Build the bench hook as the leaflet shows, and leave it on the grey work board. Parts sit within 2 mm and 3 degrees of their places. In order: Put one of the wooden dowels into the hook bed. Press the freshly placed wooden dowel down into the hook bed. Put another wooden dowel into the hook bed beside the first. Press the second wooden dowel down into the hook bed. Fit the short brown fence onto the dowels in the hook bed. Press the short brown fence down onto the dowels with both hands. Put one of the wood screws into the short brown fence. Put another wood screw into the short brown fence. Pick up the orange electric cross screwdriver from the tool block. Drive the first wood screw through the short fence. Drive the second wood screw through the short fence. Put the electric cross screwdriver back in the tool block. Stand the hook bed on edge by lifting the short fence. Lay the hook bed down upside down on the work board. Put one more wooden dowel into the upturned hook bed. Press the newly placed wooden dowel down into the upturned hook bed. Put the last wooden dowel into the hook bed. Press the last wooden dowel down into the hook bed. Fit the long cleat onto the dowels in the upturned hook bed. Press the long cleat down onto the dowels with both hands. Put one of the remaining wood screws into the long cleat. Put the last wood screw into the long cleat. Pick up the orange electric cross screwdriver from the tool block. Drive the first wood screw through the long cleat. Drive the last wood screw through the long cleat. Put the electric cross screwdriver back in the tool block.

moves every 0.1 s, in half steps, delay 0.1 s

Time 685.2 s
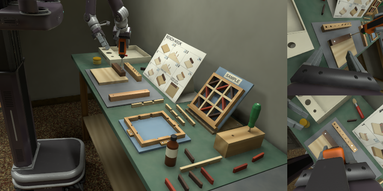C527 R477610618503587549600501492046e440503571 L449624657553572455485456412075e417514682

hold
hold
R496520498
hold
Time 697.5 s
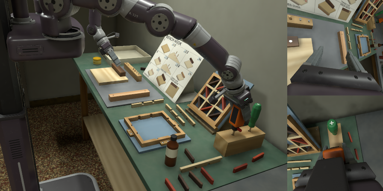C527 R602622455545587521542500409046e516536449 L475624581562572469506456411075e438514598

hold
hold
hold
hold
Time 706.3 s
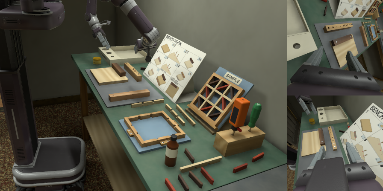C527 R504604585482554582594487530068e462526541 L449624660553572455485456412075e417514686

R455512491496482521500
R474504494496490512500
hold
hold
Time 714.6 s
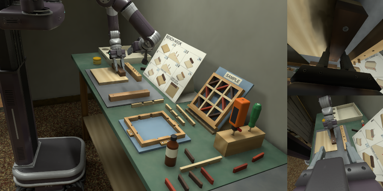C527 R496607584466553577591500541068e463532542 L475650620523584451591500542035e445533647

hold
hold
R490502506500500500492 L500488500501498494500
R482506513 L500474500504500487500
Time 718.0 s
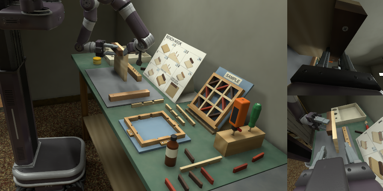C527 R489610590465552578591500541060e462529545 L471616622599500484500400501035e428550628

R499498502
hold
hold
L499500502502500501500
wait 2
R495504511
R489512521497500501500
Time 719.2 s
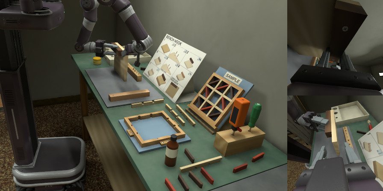C527 R486615597464553577591503541060e462532550 L471616622599500484500400501035e428550628

R482520531
R491510518
R496502509
hold
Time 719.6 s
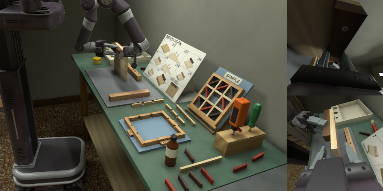C527 R483620604464553577591504540060e462535555 L471616622599500484500400501035e428550628

R498498499
R498498499500500500460
R498498499500500500460
R497498501500500500460
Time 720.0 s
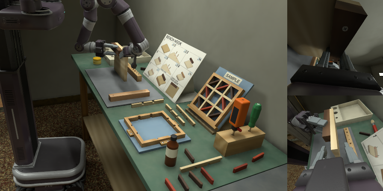C527 R482620604464553577591504540046e462535555 L471616622599500484500400501035e428550628

R499498502501500498480
hold
hold
hold
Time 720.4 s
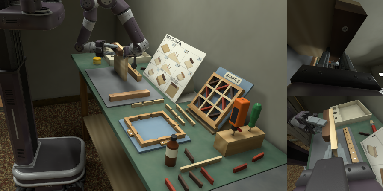C527 R483620604465552578592503539018e461534555 L471616622599500485500400501035e428550627

hold
L499502502502500501525
hold
hold
hold
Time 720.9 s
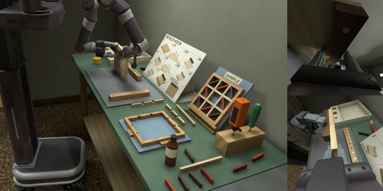C527 R483620604465552578592502540018e462534555 L471617622599500485500400500060e428550628

L488498501
L471498504
L455488509
L441472515
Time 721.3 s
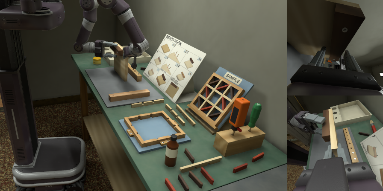C527 R483620604465552578592502540018e462534555 L468617622599500485500400500060e427551627

L445450521
L459426524
L470416523502502496500
L479424521506506496500
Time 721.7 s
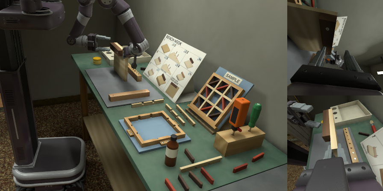C527 R483620604465552578592502540018e462534555 L457606627599501485501400500060e422542631

R491500500499498497500 L487446518513510497500
R484500496502498492500 L493472514521516497500
R473500491505498485500 L495490511527520496500
R461502485510498476500 L496498509527520496500
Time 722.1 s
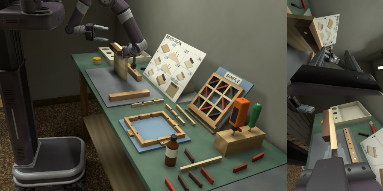C527 R481620603467552579592498540018e461533554 L454595630597502478500401489060e419529645

R453504481513500470500 L497500510529522496500
R452508480511500470500 L497500510530522497500
R452510480511498470500 L496502509530522497500e467472548
R452512480513496470500 L496502509530522497500
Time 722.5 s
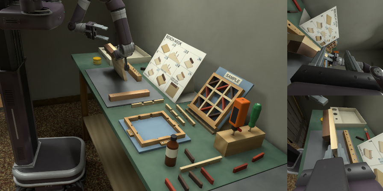C527 R473621600480550584589472537018e459527550 L454595633593507464495405468060e416526660

R454514481511496470500 L496502509530522497500
R456516485511496470500 L496504509530522499500
R460518487511496470500 L496504509530520499500
R462518487509496469500 L495504511530520497500
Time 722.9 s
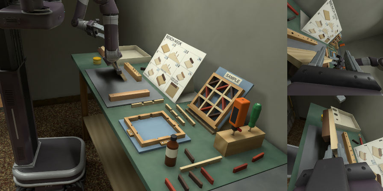C527 R463625596494545589578446533018e457530544 L453596635586515452486415448060e411520668

R462520490509494469500 L495504511530522497500
R467522490510494467500 L494504513530520499500
R469526491510496467500 L496504512530520499500
R470528492510496467500 L496504512528520498500
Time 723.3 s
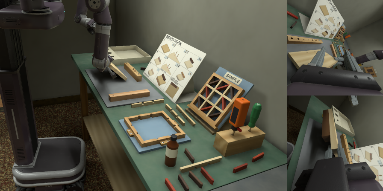C527 R456630593504538593560425528018e453539539 L452598637579526444476430433060e408514672

R474530494510496467500 L495504511528520498500
R479532494509496469500 L494504513530520499500
R482530496508498470500 L496504513530522497500
R487526496506498474500 L496504513530522497500
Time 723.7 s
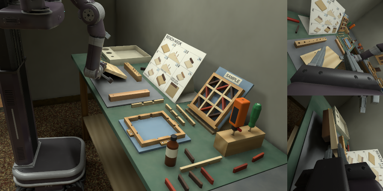C527 R451637592511528595537410522018e448552534 L452599640570539440464446424060e407508672

R491524496504498478500 L495504515530520499500
R493522496505498480500 L495504515530520499500
R494516499503500486500 L496504513530520499500
R497510501503500490500 L496504513530520499500
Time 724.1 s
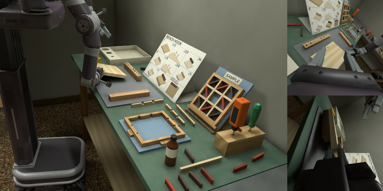C527 R448643590513520597518403517018e443562533 L451600643561552440451466420060e406502671

R500506500501500494500 L495506515529520496500
L496504518529520496500
L496504518530520499500
L496504516530520499500
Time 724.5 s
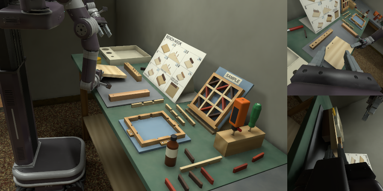C527 R448645590514518597514402516018e441565532 L450601646553564444438485423060e405498669

L496502513525516499500
L496502509518512500500
L497500505509508500500
hold
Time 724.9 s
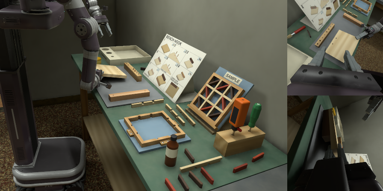C527 R448645590514518597514402516018e442565533 L450602649547574451429499430060e404494666

hold
hold
R497500501499500497517
hold
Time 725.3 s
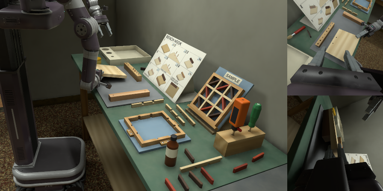C527 R448645590514518597514402516023e442565532 L450602649546574451428500431060e405494666

hold
hold
R500496500500500500520
hold
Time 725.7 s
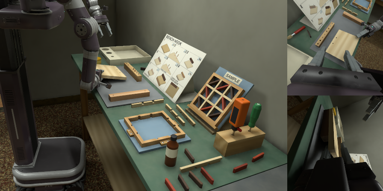C527 R448645590514518597513402516050e441565533 L450602649546574451428499431060e405494666

hold
R497498501
R497498501500502500522
hold
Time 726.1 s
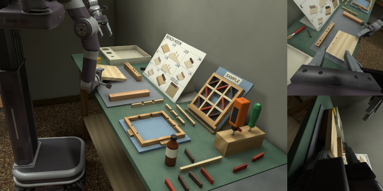C527 R448645590514518597514402516070e442565533 L450602649546574451428499431060e405494666

hold
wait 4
R498498499
hold
R499500497
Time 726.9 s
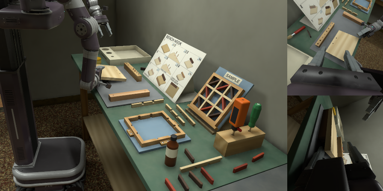C527 R448645590514518597514402516078e442565533 L450602649546574451428499431060e405494666

hold
R498498499
hold
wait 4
R495496484
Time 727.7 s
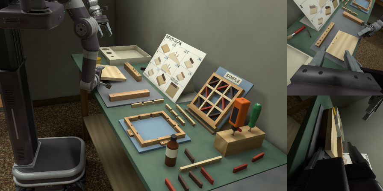C527 R448645590514518597514402516078e441565532 L450602649546574451428499431060e405494666

R493490465
R492474449
R489458445
R494438463499498497500
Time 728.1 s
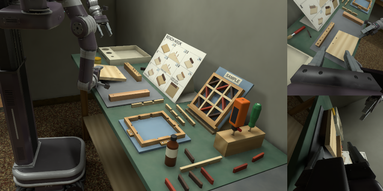C527 R447641582515518597514402516078e440562525 L450602649546574451428499431060e405494666

R499428488497494496460
R507444513492488494460
R517468529486484488460
R523488534481480484485
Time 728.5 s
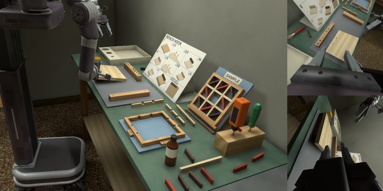C527 R448629580510523597509403522038e444548521 L450602649546574451428499431060e405494666

R527500536479480483500
R527504536478480482500
R528506534478478482500
R530506535478478482500
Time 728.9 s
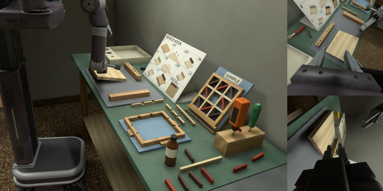C527 R455629588499538592491408538023e450539533 L450602649546574451428499431060e405494666

R530504535479480480500
R530504535479480479500
R530504535480480477500
R529504535480480477500
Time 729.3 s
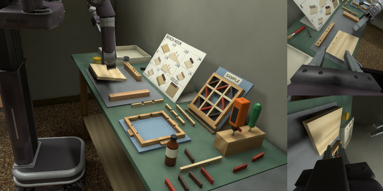C527 R462631596491553584470418549023e453532545 L450602649546574451428499431060e405494666

R532504534480482477500
R532504534480482477500
R532504534480482477500
R532504534481482475500
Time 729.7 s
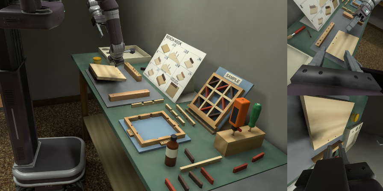C527 R469632604490567574449433554023e453528556 L450602649546574451428499431060e404494666

R535504533484482474500
R535502533484482474500
R534504535482482473500
R534504535485482472500
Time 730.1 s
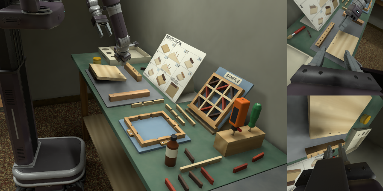C527 R477634612495578563430452553023e452525566 L450602649546574451428499431060e404494666

R535506533485484472500
R538508532485484472500
R537508534486484470500
R537510534486484470500
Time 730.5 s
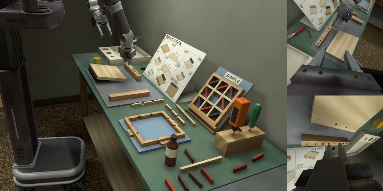C527 R485636620504585553415475547023e451526574 L450602650546574451428499431060e404494666

R538510532487484471500
R530516526490486475500
R521520520492492480500
R511518510496496489500
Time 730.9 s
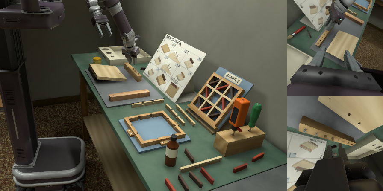C527 R493639627515587546407496538023e449531581 L450602650546574451428499431060e404494666

R504514502
hold
R497502496498500499500
hold
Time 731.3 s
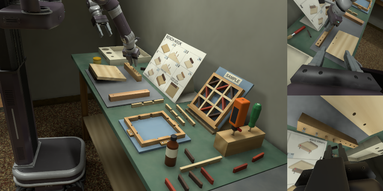C527 R494642628517587546407499537023e448535582 L450602650546574451428499431060e404494666

hold
hold
hold
R497496496
hold
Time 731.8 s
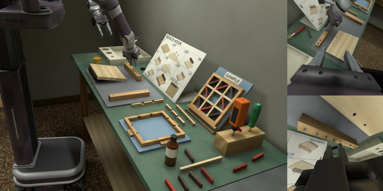C527 R494642628518588545407500537023e448535582 L450602650546574451428499431060e404494666

hold
hold
hold
R499498497
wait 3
R498504499
R498510499503500499500
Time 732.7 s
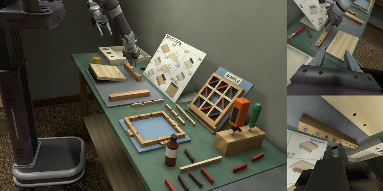C527 R494642628518588545407500537023e448534582 L450602650546574451428499431060e404494666

R497516501
R498520499
R500518500
R498512499
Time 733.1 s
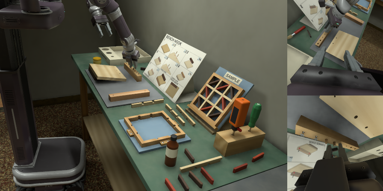C527 R494646628518587546407500537023e448538582 L450602650546574451428499431060e404494666

hold
hold
R499498497
R499498497500500500477
hold
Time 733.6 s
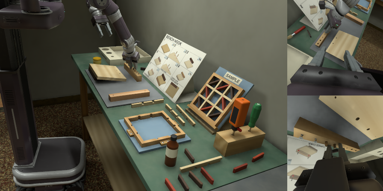C527 R494648628518587546407500537023e448540582 L450602650546574451428499431060e404494666

hold
hold
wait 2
R498488499
R496478498
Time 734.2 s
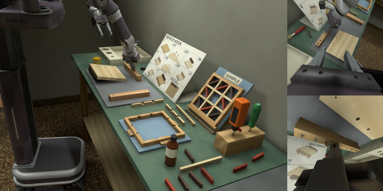C527 R494647628518587546407500537006e448540582 L450602650546574451428499431060e404494666

R494468499
R487462500498500504500
R465470503498500508500
R443484507496500512500
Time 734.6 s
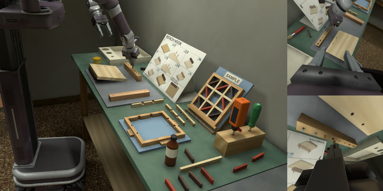C527 R492640628517588545407499537006e448534583 L450602650546574451428499431060e404494666

R425498512492500516500
R413510512491500518500
R424516509495500515500
R442518504496500512500
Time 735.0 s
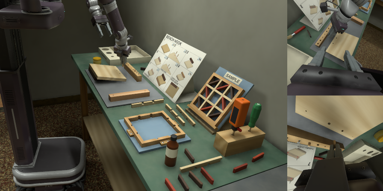C527 R476641631507591540408490538006e444527588 L450602650546574451428499431060e404494666

R464516500498500508500
R485512499498500504500
R495506497
hold
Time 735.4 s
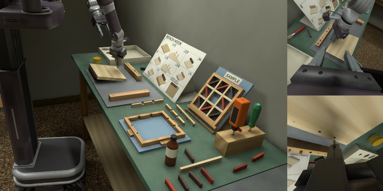C527 R470645632502592539408486538006e443529590 L450602650546574451428499431060e405494666

hold
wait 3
R498500499
R497504501
R496508503
